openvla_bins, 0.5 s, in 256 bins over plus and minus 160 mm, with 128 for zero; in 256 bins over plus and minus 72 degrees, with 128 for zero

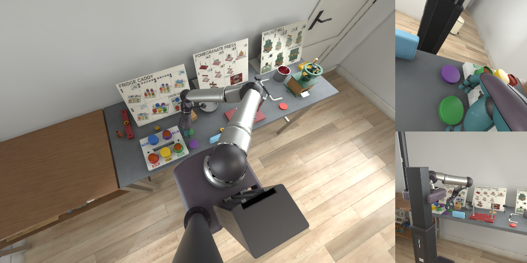R -59 -8 961, 0 43 90, -11 90 -43, 75, tips 15 3 124, 24 93 125, 6 93 125, -10 40 66, -22 39 60. Base. Camera 903, 0 -43 -90

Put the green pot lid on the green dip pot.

128 133 139 128 128 128 144 128 137 128 128 120 128 128 121 128 128 128 128 128 128 128 128 128 128
